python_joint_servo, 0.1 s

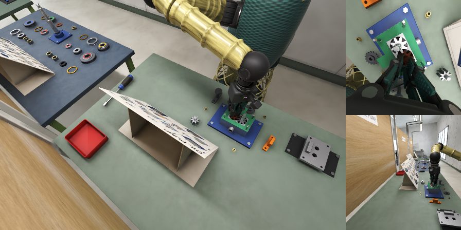R joints 124 27 69 103 -62 -79 -145, 684 5 85, 0 0 -100, 55 -83 0, 13. Torso joints 408. Base. Camera 1113 -21 674, -44 -29 -85, -43 90 -8
arm.servo_j([2.156, 0.465, 1.196, 1.804, -1.080, -1.381, -2.536])
arm.gripper.move(0.013)
torso.move(0.408)
base.move(0.000, 0.000, 0.000)

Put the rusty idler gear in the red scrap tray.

arm.servo_j([2.189, 0.462, 1.209, 1.779, -1.044, -1.416, -2.554])
arm.gripper.move(0.000)
